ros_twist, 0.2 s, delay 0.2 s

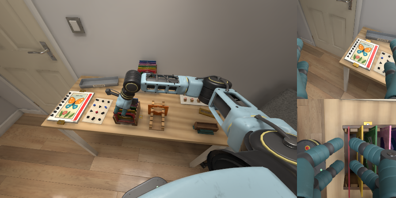R 492 -32 938, 18 36 -92, 87 -50 -2, 6, tips 19 -11 131, 19 11 131, -19 12 131, -19 -12 131. L 413 404 1244, 93 -4 -36, -4 -100 1, 112, tips 19 66 131, 19 -66 131, -19 -66 131, -19 66 131. Base. Head -24 49. Camera 124 -30 1418, 60 -27 -75, -41 -91 0

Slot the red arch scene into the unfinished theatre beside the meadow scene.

right_twist: {linear: {x: -0.003, y: 0.002, z: 0.018}, angular: {x: 0.00, y: 0.00, z: 0.00}}
right_gripper: {position: 0.006}
right_thumb: {thumb_x: 0.000, thumb_y: 0.000, thumb_z: 0.000}
right_index: {index_x: 0.000, index_y: 0.000, index_z: 0.000}
right_middle: {middle_x: 0.000, middle_y: 0.000, middle_z: 0.000}
right_ring: {ring_x: 0.000, ring_y: 0.000, ring_z: 0.000}
left_twist: {linear: {x: 0.000, y: 0.000, z: 0.000}, angular: {x: 0.00, y: 0.00, z: 0.00}}
left_gripper: {position: 0.112}
left_thumb: {thumb_x: 0.000, thumb_y: 0.000, thumb_z: 0.000}
left_index: {index_x: 0.000, index_y: 0.000, index_z: 0.000}
left_middle: {middle_x: 0.000, middle_y: 0.000, middle_z: 0.000}
left_ring: {ring_x: 0.000, ring_y: 0.000, ring_z: 0.000}
cmd_vel: {linear: {x: 0.000, y: 0.000}, angular: {z: 0.00}}
head: {pan: 0.00, tilt: 0.00}
